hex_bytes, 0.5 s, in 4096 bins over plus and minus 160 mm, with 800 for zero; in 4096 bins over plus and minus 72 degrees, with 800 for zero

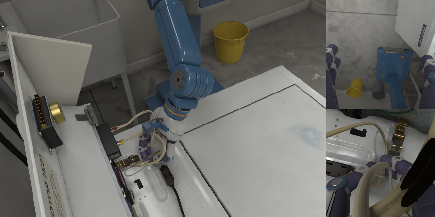R -86 610 408, -47 86 -21, -64 -17 75, 9, tips 0 -14 145, 12 7 147, -12 16 147. L 584 429 743, 1 100 0, -90 0 -44, 126, tips 0 75 145, 12 -74 147, -12 -74 147. Camera 628, -6 73 68, 100 9 0

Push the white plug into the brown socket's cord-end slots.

8097F98068007FE7FAFFF8008A87B98007C27CE80077F7D1800800800800800800000800800800800800800800800800
